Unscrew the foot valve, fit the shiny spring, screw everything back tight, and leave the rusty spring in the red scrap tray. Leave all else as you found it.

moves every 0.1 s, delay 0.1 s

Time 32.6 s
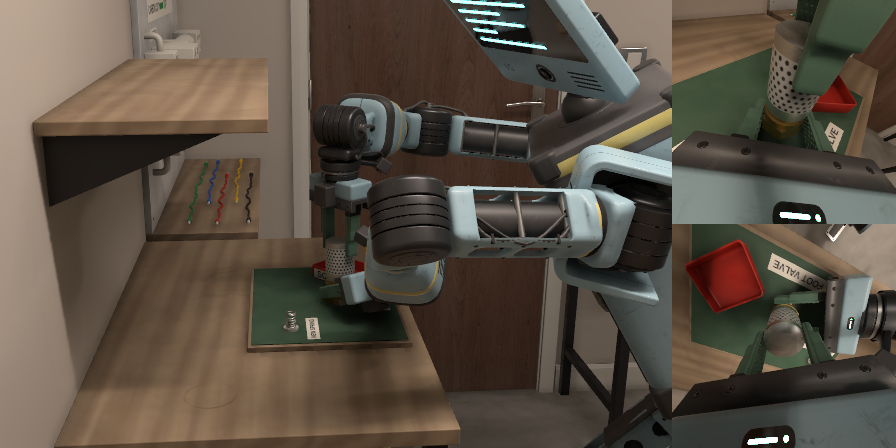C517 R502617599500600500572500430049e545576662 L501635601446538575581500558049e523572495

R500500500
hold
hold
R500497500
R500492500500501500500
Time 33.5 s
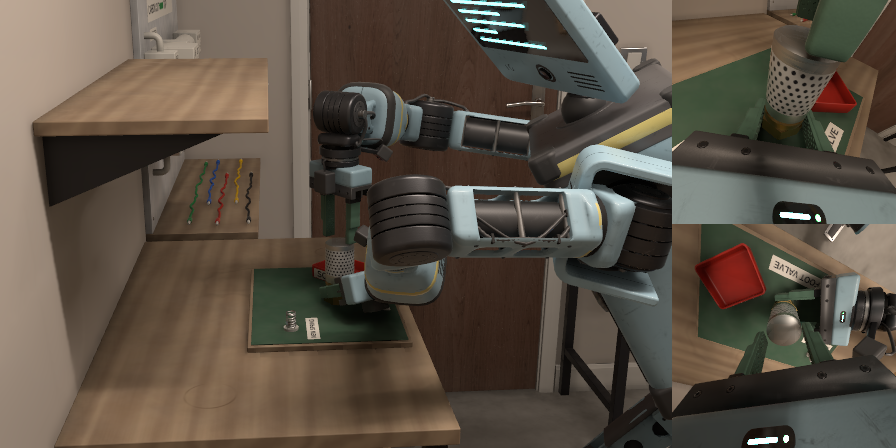C517 R502609598500600500559500419046e545570661 L501635601446538575581500558049e523572495

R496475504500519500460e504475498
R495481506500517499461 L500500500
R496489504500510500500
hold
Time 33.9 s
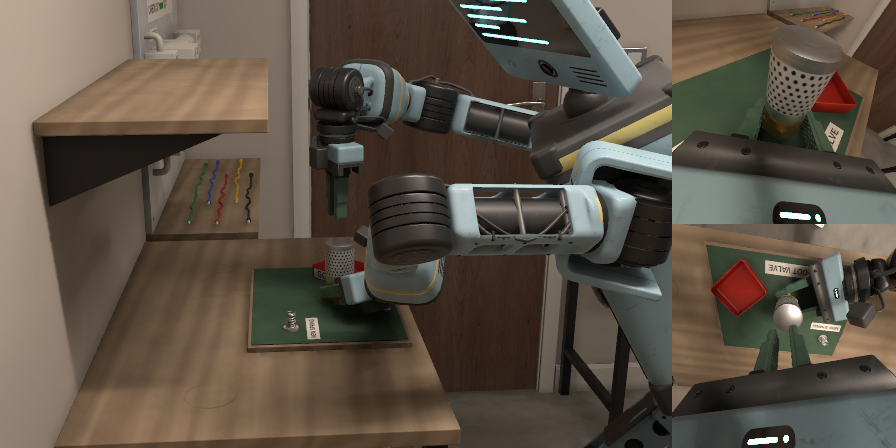C517 R501601600500600500539500408002e546563661 L501635601446537575581500558049e523572495

R500501500500500500500
R500500500500501500540
R501499499500504500540
R503501497500508500540
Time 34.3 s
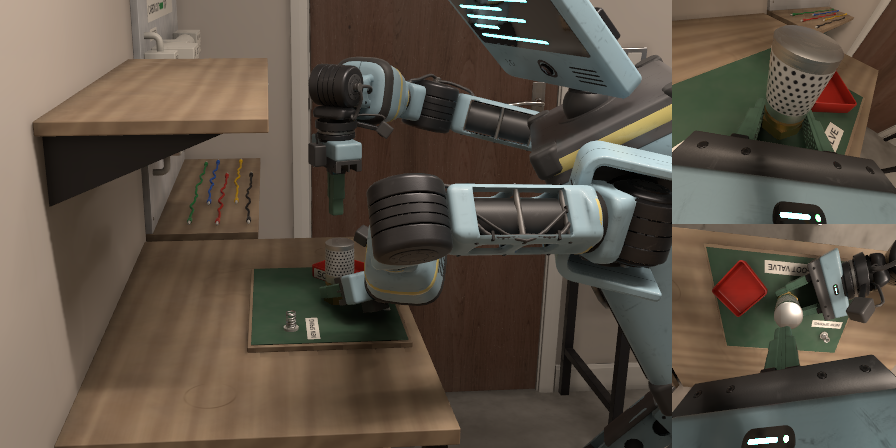C517 R501600600500600500537500407013e546563660 L501635601446537575581500558049e523572495

R504512496500509500540
R504522496500510500536
R502522497500510500500
R501515499499509500500
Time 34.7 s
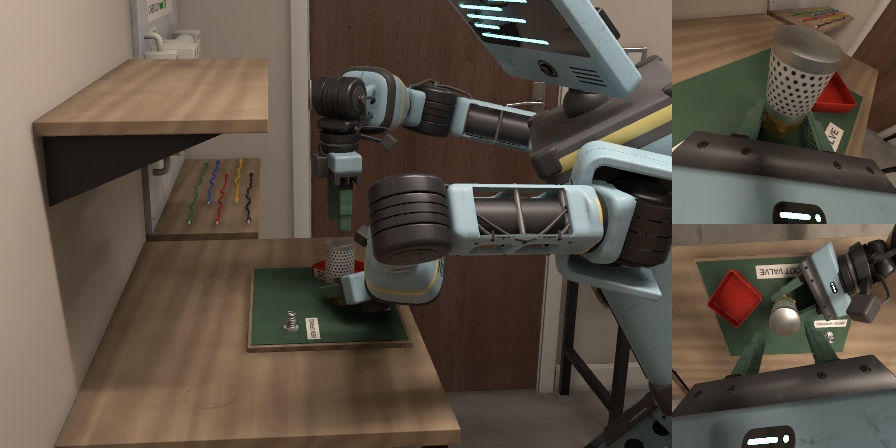C517 R502607598500600500523500403063e546566661 L501635601446537575581500558049e523572495

R501508500499505500500
R500502500500502500500
R500500500
hold
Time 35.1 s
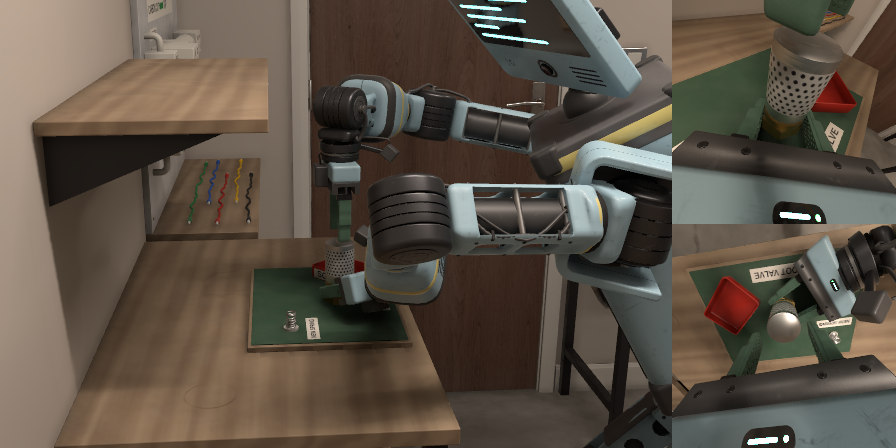C517 R502609598500600500518500402063e546567662 L501635601446537575581500558049e523572495

R500501500
R500504500
R500508500
R500514500
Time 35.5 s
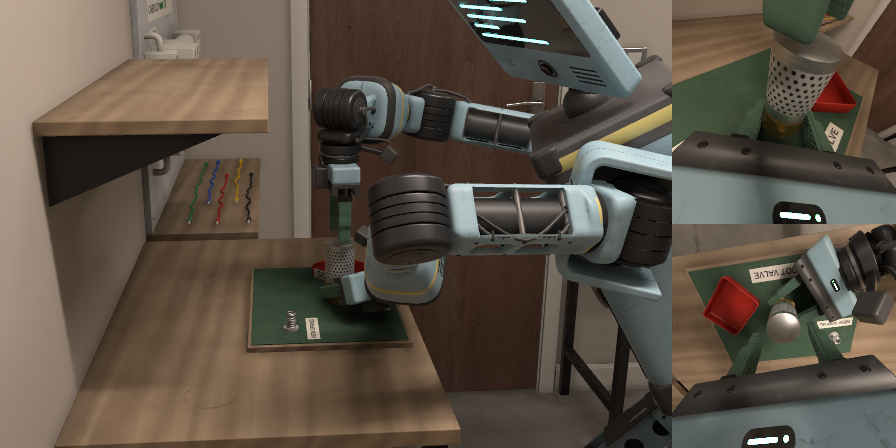C517 R502611598500600500518500402063e545568662 L501635601446538575581500558049e523572495

R500518500
R500516500
R500511500
hold
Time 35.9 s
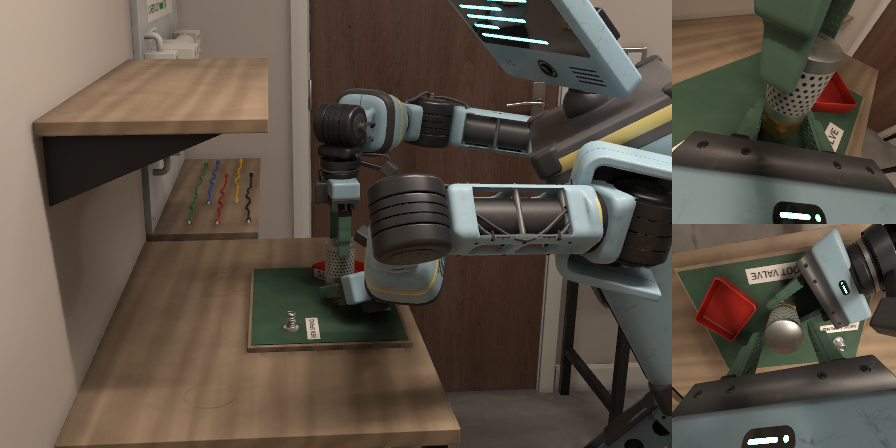C517 R502618598500600500518500402063e545572663 L501635601446538575581500558049e523572495

hold
R500500500500500500460
R500500500500500500460
R500500500500500500460
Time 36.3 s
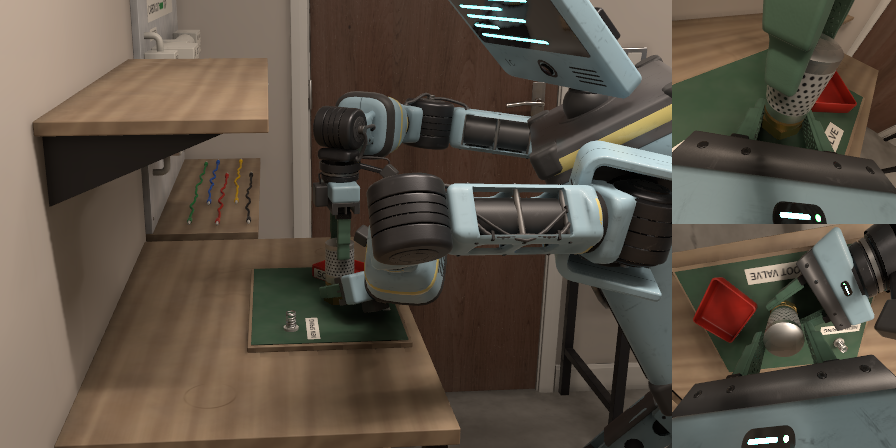C517 R502618598500600500518500402049e545572663 L501635601446538575581500558049e523572495

R500500500500500500490
R500500500500500500490
R500500500500500500490
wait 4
R500500500500478500500
R500500500500459500500
R500500500500467500500
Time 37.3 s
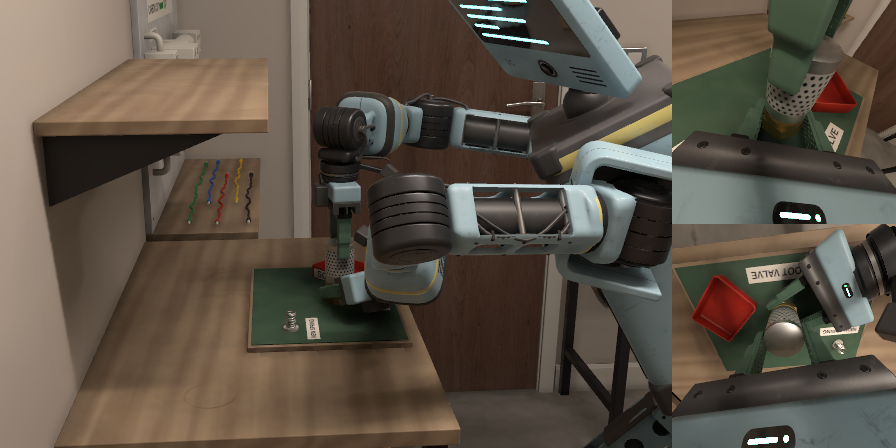C517 R502618598500600500528500404050e545572663 L501635601445538575581500559049e523571496

hold
R500500500500498500500
R500500500500501500500
hold
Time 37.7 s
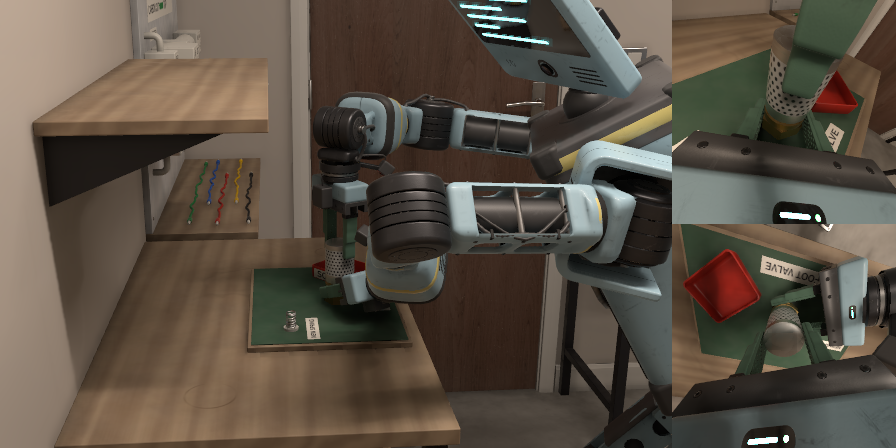C517 R502618598500600500552500415049e545572662 L501635601445538574580500559049e523571496

hold
R501499500
R501498500
R500497500
R500496500
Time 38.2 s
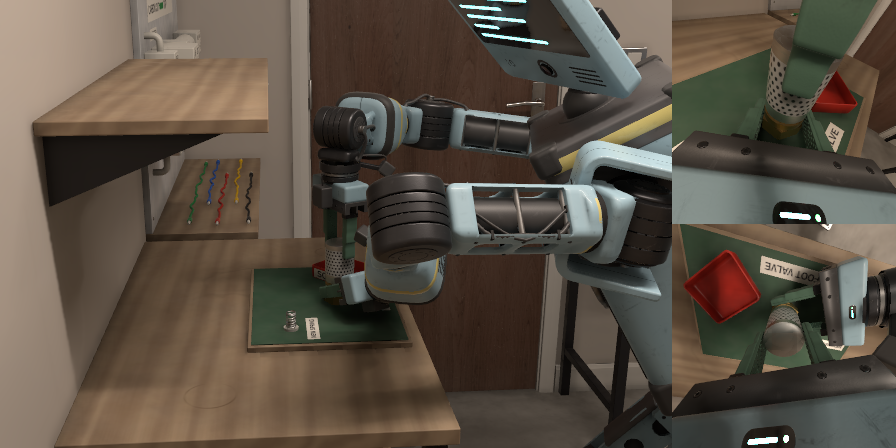C517 R502618598500600500551500414049e545572663 L501635601446538575581500559049e523571496

hold
hold
hold
hold
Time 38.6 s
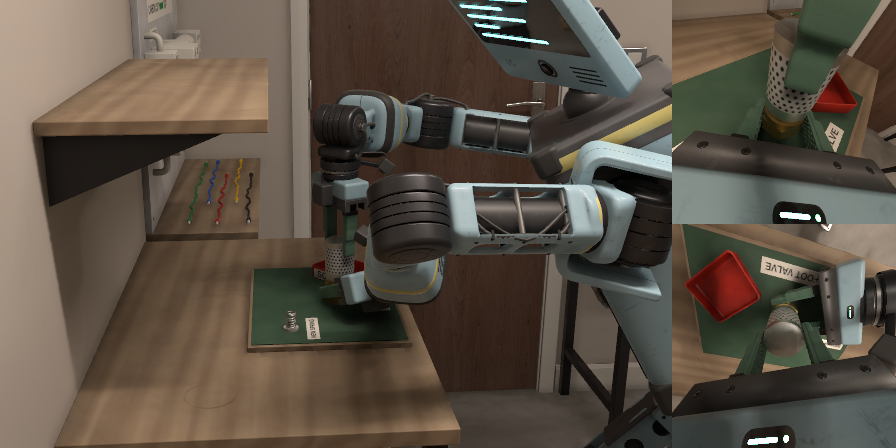C517 R502617598500600500552500415049e545572662 L501635601446538575581500558049e523571496

R500496500
R501491500500502500500
R500484500500508500500
R500478500500515500500
R499473501500519500500
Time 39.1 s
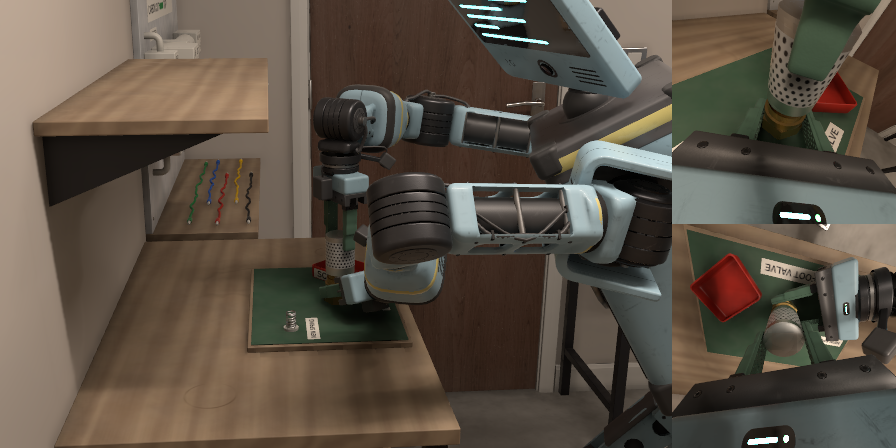C517 R502612598500600500545500411049e545568662 L501635601446538575581500558049e523571496

R498472502500520500500
R494477507500519500500
R489486512500519500500
R484499517500519500500
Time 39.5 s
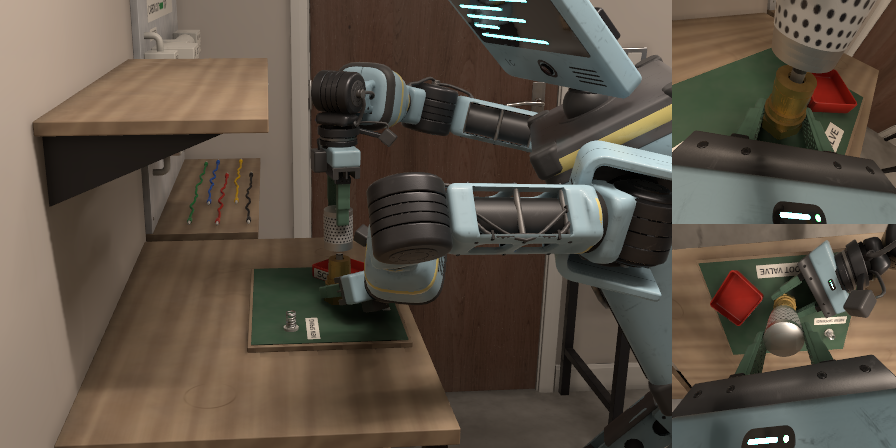C517 R501602600500600500518500402049e546563661 L501635601446538575581500558049e523571496

R481512520500519500500
R481522520500519500500
R482527518500519500500
R485531516500519500500
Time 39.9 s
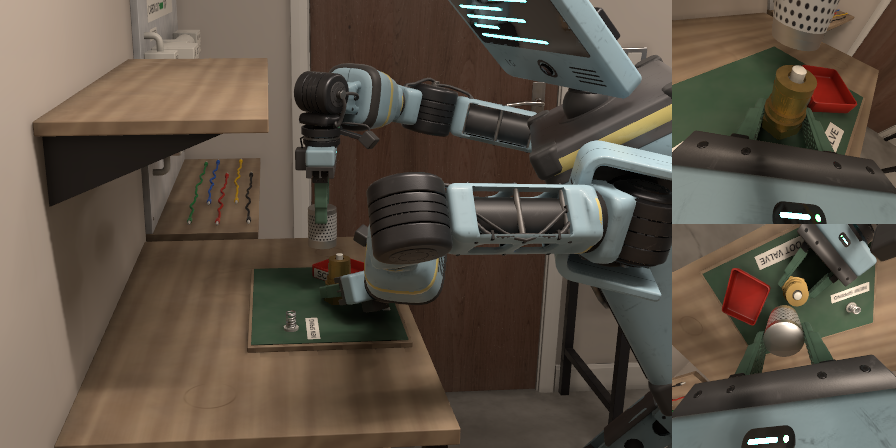C517 R494606607500600500492500400049e546566663 L501635601446538575581500558049e523571496

R487532514500519500500
R490531511500520500500
R493529507500519500500
R497522503500519500500
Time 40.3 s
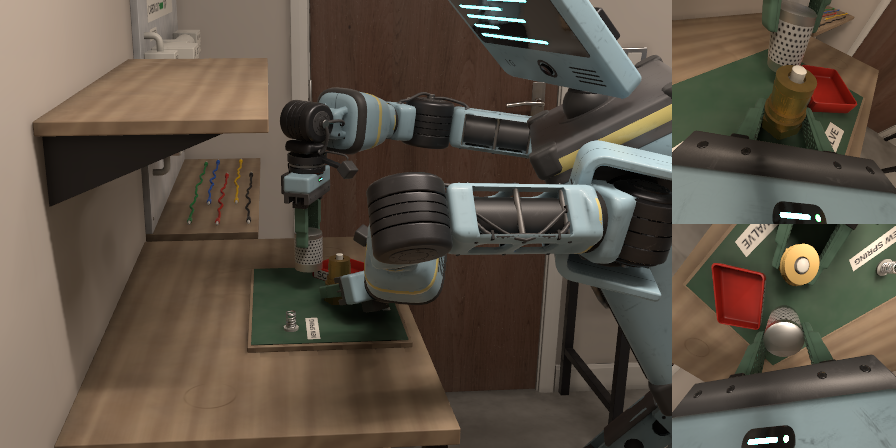C517 R488621614500600500461500408049e545574665 L501635601446538575581500558049e523571496

R499516501500518500500
R500510500500511501500
R500507500
hold
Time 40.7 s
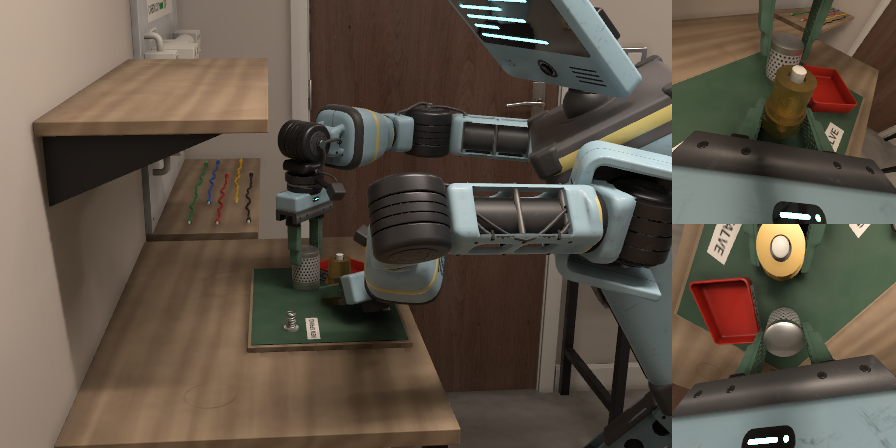C517 R487627614500600500443500418049e545577665 L501635601446538575581500558049e523571496

hold
R500501500500500500514
hold
hold
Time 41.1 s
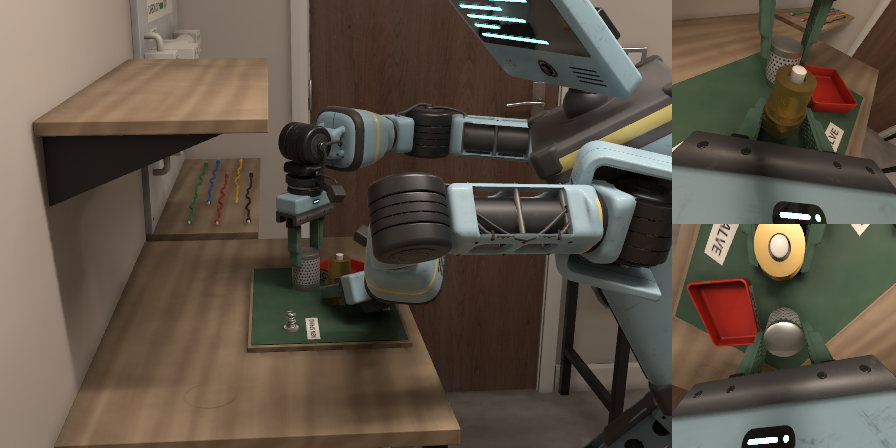C517 R487628614500600500443500418060e545577665 L501635601446538575581500558049e523571496

hold
R500499500500501500500
R500498500500508500500
R500495500500515500500
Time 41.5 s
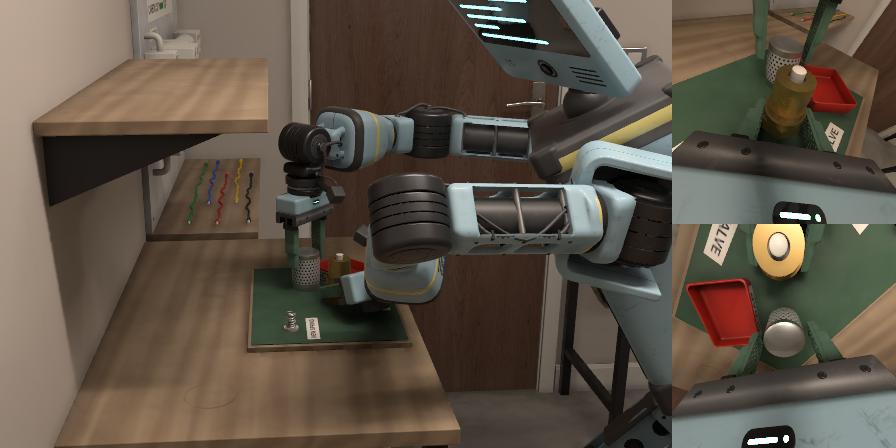C517 R487628614500600500441500419063e545577665 L501635601446538575581500558049e523571496

R500491500500519500500e500492499
R500488500500519500500e501490500
R501485499499519500500
R502484498500519499487
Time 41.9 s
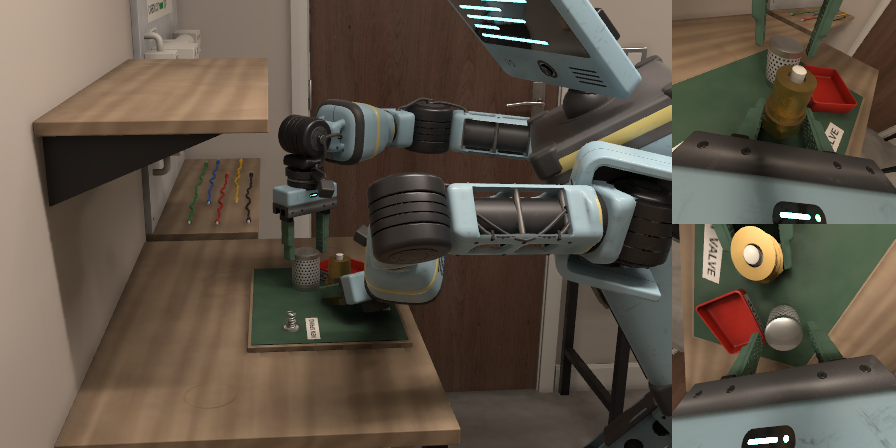C517 R487623614500600500419500441063e545574665 L501635601446538575581500558049e523571496

R505484495500520499500
R509486490500519500500
R514489487500519500500
R517493483500519500500
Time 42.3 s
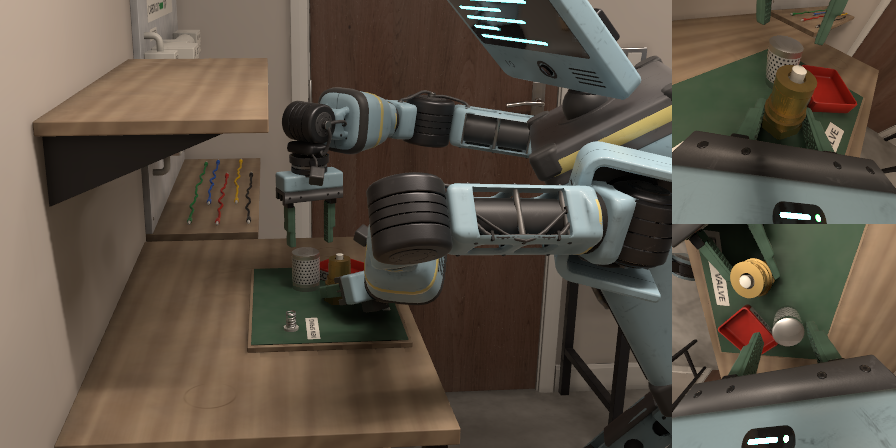C517 R491617610500600500406500466050e546570664 L501635601446538575581500558049e523571496

R518497481500519500500
R518500480500519500500
R517502482500519500500
R516504484500520500500
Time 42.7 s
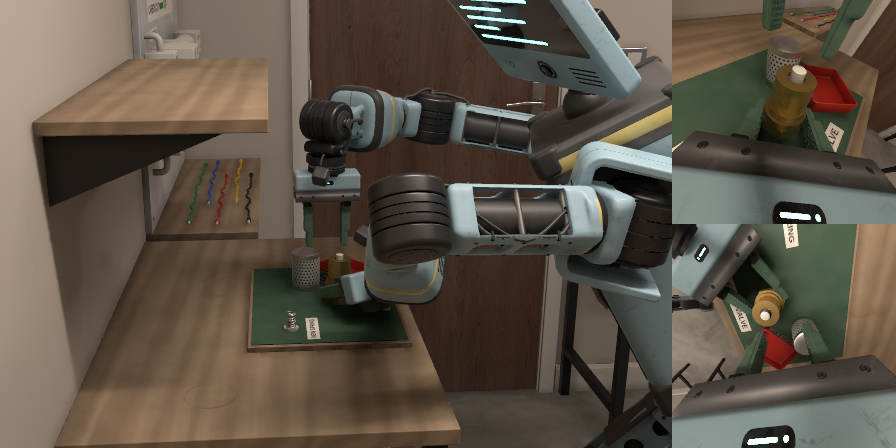C517 R497616603500600500400500490050e546569664 L501635601446538575581500558049e523571496

R513507487500520499500
R509509491499518499500
R504509495499511500500
R501509499
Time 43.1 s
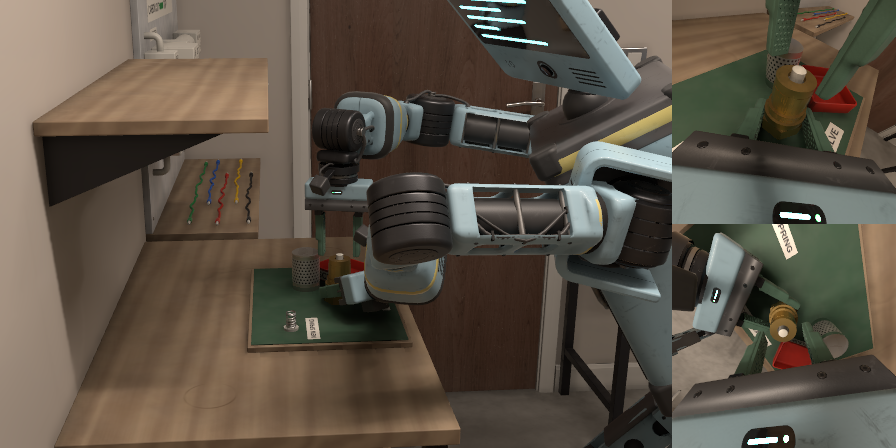C517 R502620598500600500402500519050e545571663 L501635601446538575581500558049e523571496

R500510500
R500510500
R500508500
R500505500
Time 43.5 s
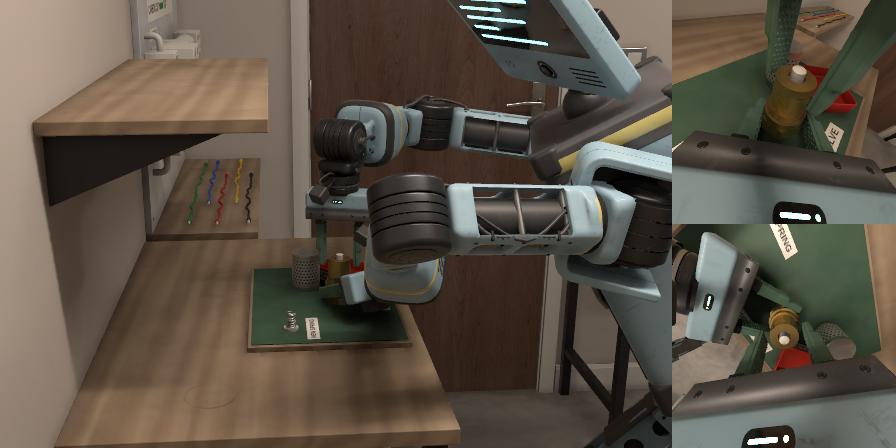C517 R502623598500600500402500519050e545572663 L501635601446538575581500558049e523571496

R500503500
R500501500
hold
R500499500500500500460
R500500500500500500460
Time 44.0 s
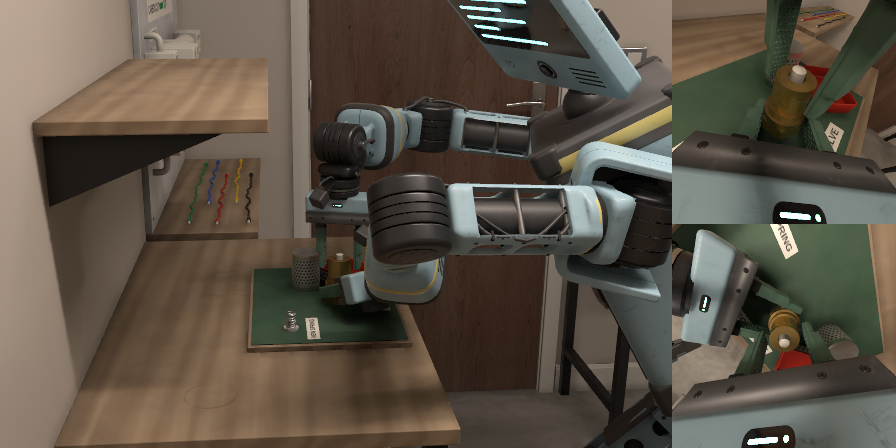C517 R502624598500600500402500519050e545573663 L501635601446538575581500558049e523571496

R500500500500500500460
R500500500500500500463
hold
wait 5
R500500500500479500500
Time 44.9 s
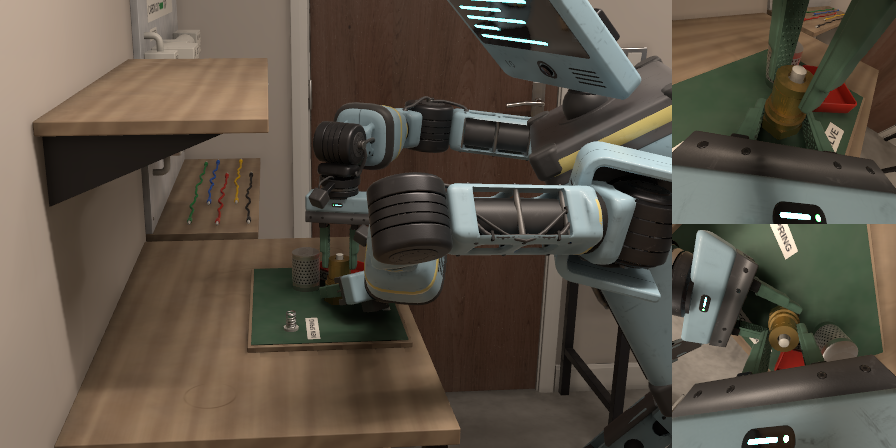C517 R502624598500600500402500519037e545573663 L501635601446538575581500558049e523571496

R500500500500458500500
R500500500500449500500
R500500500500448501500
R500500500500448501500
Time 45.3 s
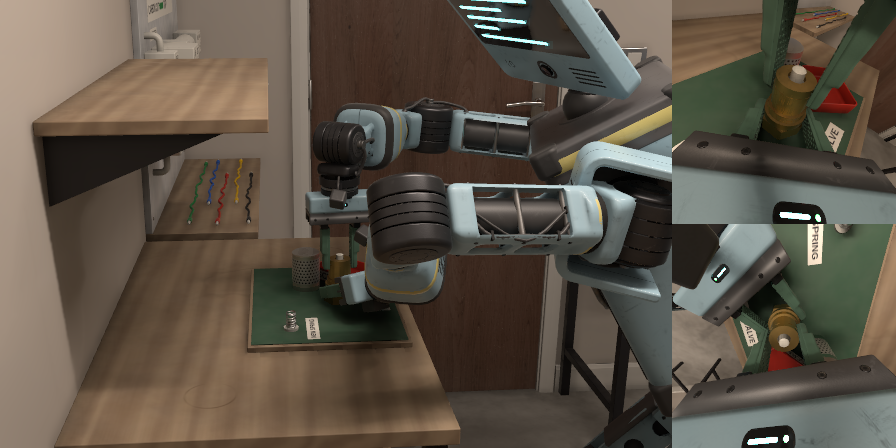C517 R502624598500600500407500462037e545574663 L501635601446538575581500559049e523572496

R500500500500449501500
R500500500500449501500
R500500500500448501500e500498500
R500500500500449501500
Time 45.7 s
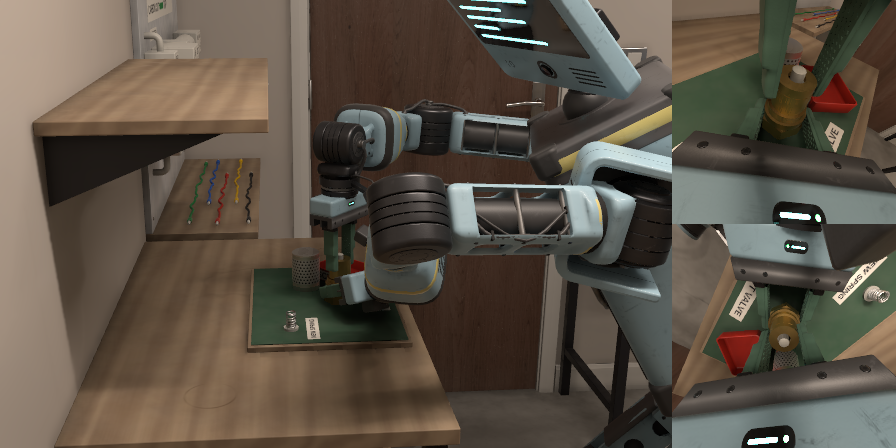C517 R502624598500600500459500409037e545575663 L501635601446538575581501558049e523571496

R500500500500449501500
R500500500500448501500
R500500500500449500500
R500500499499449500500
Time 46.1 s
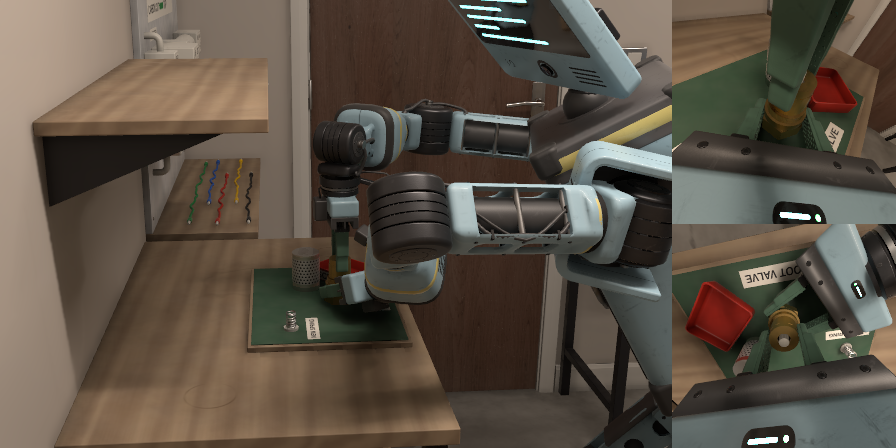C517 R502624599500600500533500406037e545575663 L501635601446538575581501558049e523571496

R500500499499452500500
R500500500499470500500
R500500500499489500500
R500500500499498500500
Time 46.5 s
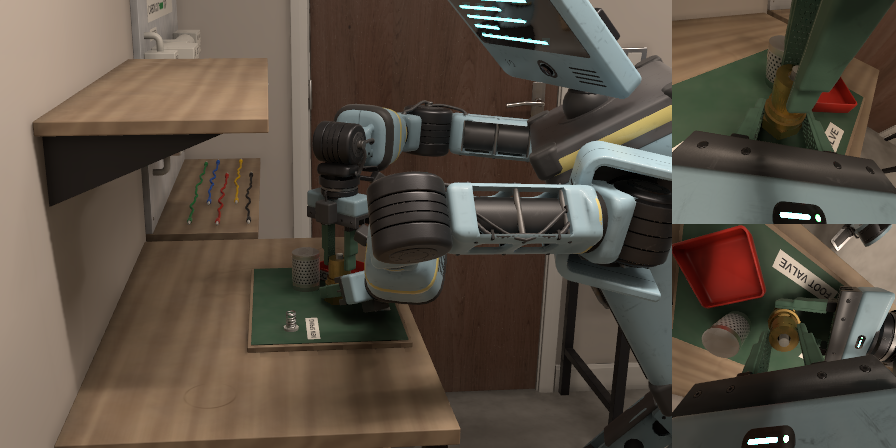C517 R502624598500600501577500436037e545575663 L501635601446538575581500558049e523571496

hold
R500500499499500500514
R500500499499501500500
R500500499499505500500
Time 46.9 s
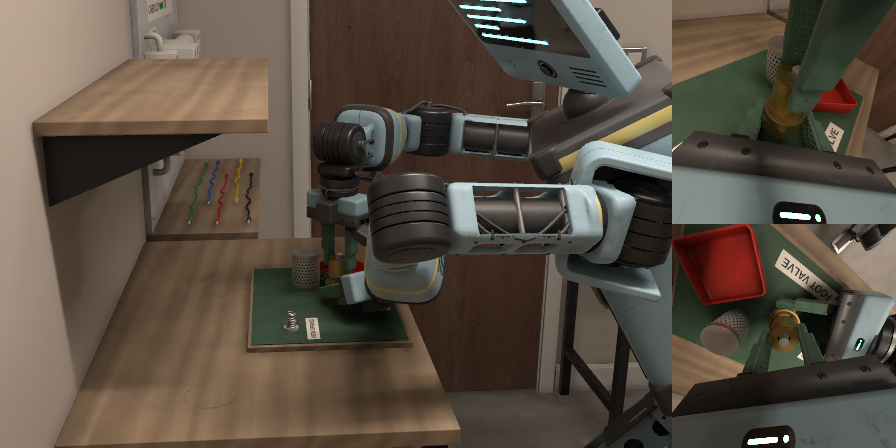C517 R502624598500600501578500437045e545575663 L501635601446538575581500558049e523572496

R500500500500523500500
R500500501500543500500
R500500500500553500500
R500500500500555500500
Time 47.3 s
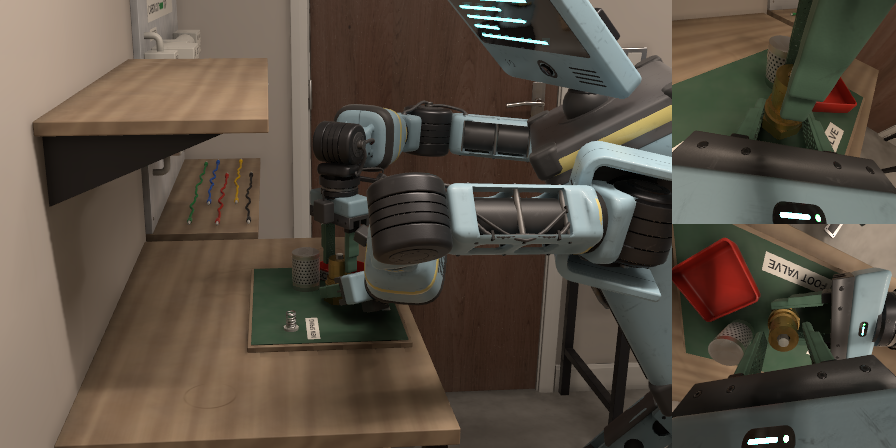C517 R502624598500600500544500410051e545575663 L501635601446538575581500558049e523571496

R500500500500554500500e501495501
R500500500500554500500
R500500500500555500500
R500501500499555500500
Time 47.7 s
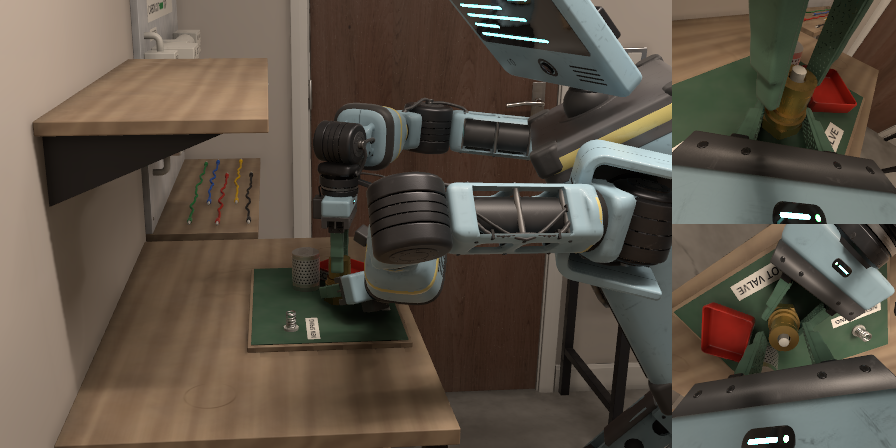C517 R502624598500600500466500406051e545574663 L501635601446538575581500558049e523571496

R500500500499555500500
R500499500500555499500
R500500500500555499500
R500500500500555500500
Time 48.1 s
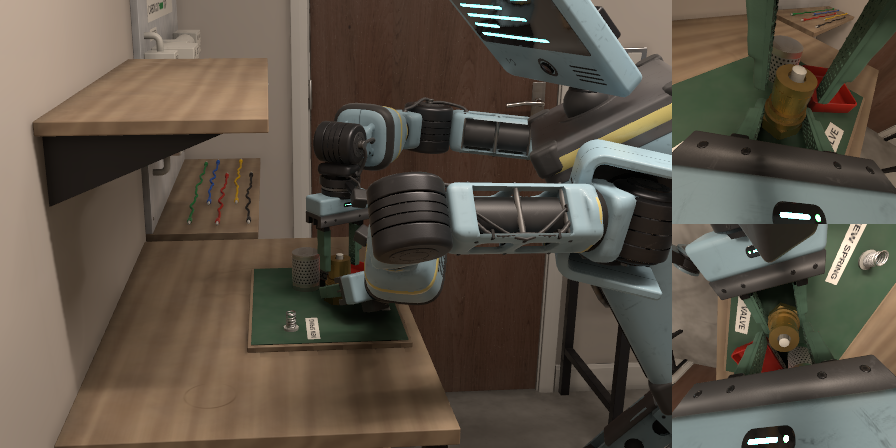C517 R502624598500600500408500460051e545574663 L501635601446538575581500558049e523571496

R500500500500555500500
R500500500500555500500
R500500500500555500500e501495501
R500500500500554500500
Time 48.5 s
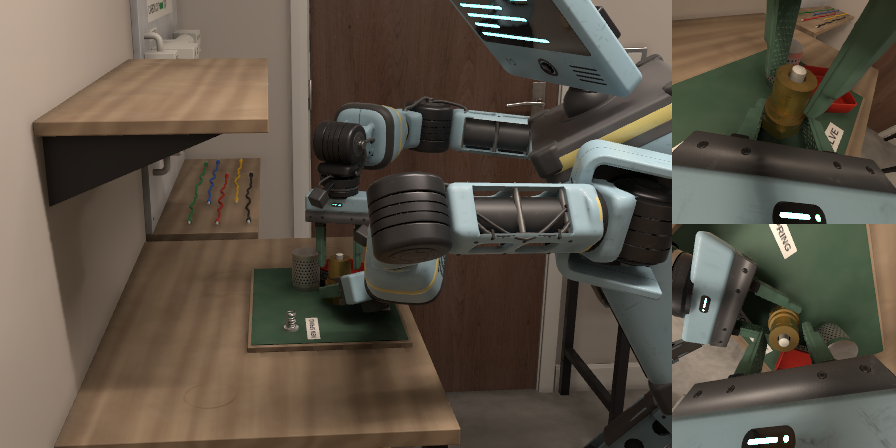C517 R502624598500600500408500539051e545573663 L501635601446538575581500558049e523571496

R500500500500555499500
R500500500500555499500
R500500500500554500500
R500500500500554500500
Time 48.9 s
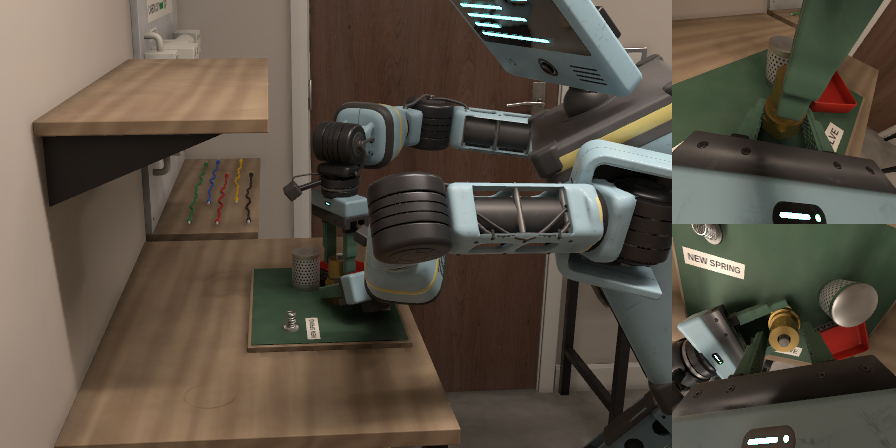C517 R502624598500600500464500593051e545572663 L501635601446538575581500558049e523571496

R500500500500555500500
R500500500500555500500e501495501
R501500500500555500500
R500500500500555499500
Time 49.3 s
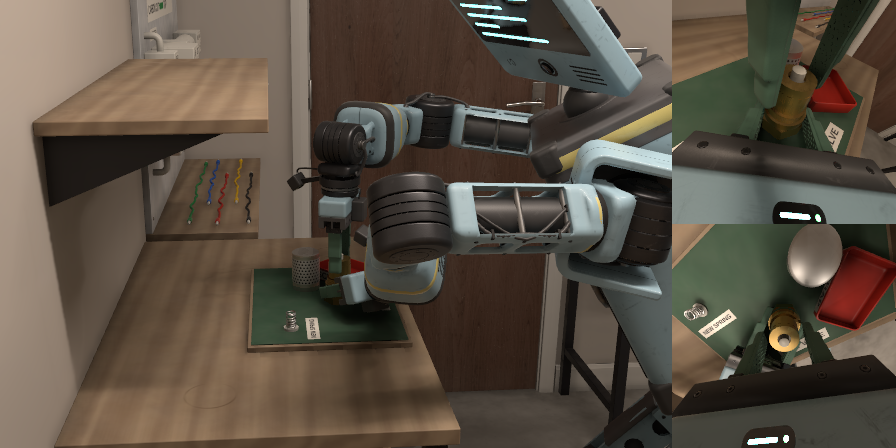C517 R502624598500600500543500590051e545570663 L501635601446538575581500558049e523571496

R500499500500555499500
R500500500500555500500
R500500500500554500500
R500500500500551499460
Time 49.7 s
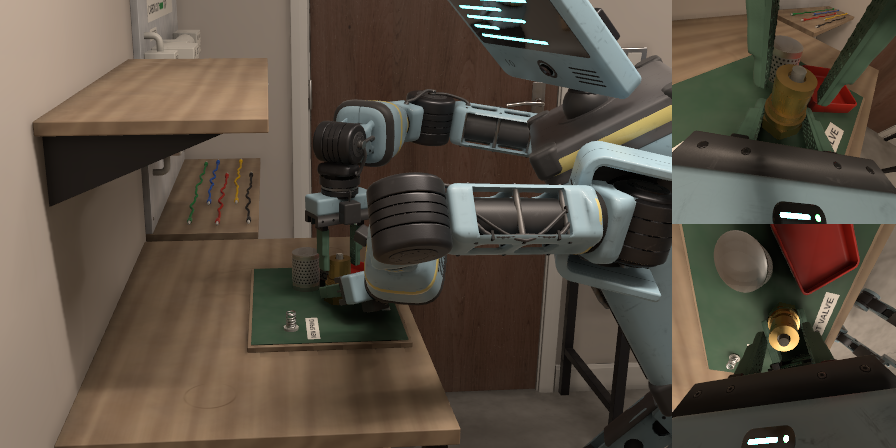C517 R502624598500600500591500540051e546569663 L501635601446538575581500558049e523571496

R500500500500533499460
R500500500500513500460
R500500500500502500463
R500500500500500500500
